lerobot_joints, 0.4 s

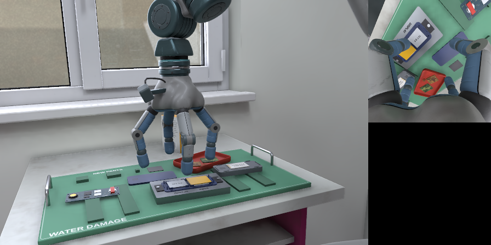R joints 20 -70 19 102 -1 59 40, 457 239 62, -1 1 -100, 98 19 -1, 113, tips 0 -65 158, 66 0 158, 0 67 158, -68 0 158. Torso joints 404. Camera -116 274 246, 98 -9 -20, -10 -99 -3
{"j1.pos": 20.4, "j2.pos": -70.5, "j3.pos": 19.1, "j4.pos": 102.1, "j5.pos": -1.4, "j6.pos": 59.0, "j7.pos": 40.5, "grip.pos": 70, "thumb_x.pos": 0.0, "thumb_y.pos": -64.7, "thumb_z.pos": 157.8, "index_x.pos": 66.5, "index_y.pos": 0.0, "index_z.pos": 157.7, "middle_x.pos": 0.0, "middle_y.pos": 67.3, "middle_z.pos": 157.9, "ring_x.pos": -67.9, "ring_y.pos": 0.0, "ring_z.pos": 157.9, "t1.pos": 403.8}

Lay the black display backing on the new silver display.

{"j1.pos": 16.8, "j2.pos": -64.3, "j3.pos": 27.7, "j4.pos": 89.5, "j5.pos": -1.2, "j6.pos": 62.7, "j7.pos": 37.8, "grip.pos": 50, "thumb_x.pos": 0.0, "thumb_y.pos": -45.9, "thumb_z.pos": 157.7, "index_x.pos": 48.1, "index_y.pos": 0.0, "index_z.pos": 157.7, "middle_x.pos": 0.0, "middle_y.pos": 50.0, "middle_z.pos": 157.9, "ring_x.pos": -50.6, "ring_y.pos": 0.0, "ring_z.pos": 157.9, "t1.pos": 402.0}
